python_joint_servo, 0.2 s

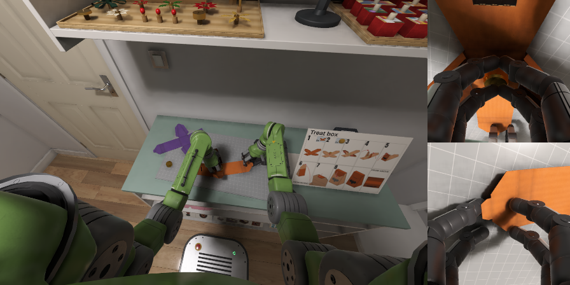R joints -2 10 35 51 151 124 35, 546 -118 826, -7 24 -97, -26 93 25, 24, tips 19 -20 147, 18 20 147, -18 20 146, -18 -20 147. L joints -12 -8 37 76 55 -121 -108, 485 54 834, 8 -25 -97, 96 28 0, 0, tips 18 6 147, 18 -6 147, -18 -6 146, -18 6 146. Torso joints 742. Base. Camera 105 10 1579, 58 9 -81, 15 -99 0
right.servo_j([-0.038, 0.178, 0.616, 0.894, 2.637, 2.168, 0.614])
right.gripper.move(0.024)
right.move_thumb(0.019, -0.020, 0.147)
right.move_index(0.018, 0.020, 0.147)
right.move_middle(-0.018, 0.020, 0.146)
right.move_ring(-0.018, -0.020, 0.147)
left.servo_j([-0.206, -0.145, 0.650, 1.332, 0.954, -2.104, -1.890])
left.gripper.move(0.000)
left.move_thumb(0.018, 0.006, 0.147)
left.move_index(0.018, -0.006, 0.147)
left.move_middle(-0.018, -0.006, 0.146)
left.move_ring(-0.018, 0.006, 0.146)
torso.move(0.742)
base.move(0.000, 0.000, 0.000)

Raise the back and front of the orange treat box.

right.servo_j([-0.117, 0.149, 0.634, 0.925, 2.505, 2.138, 0.688])
right.move_middle(-0.018, 0.020, 0.147)
left.servo_j([-0.207, -0.142, 0.646, 1.328, 0.949, -2.102, -1.890])
left.move_thumb(0.018, 0.002, 0.145)
left.move_index(0.018, 0.000, 0.144)
left.move_middle(-0.018, 0.000, 0.144)
left.move_ring(-0.018, 0.001, 0.144)
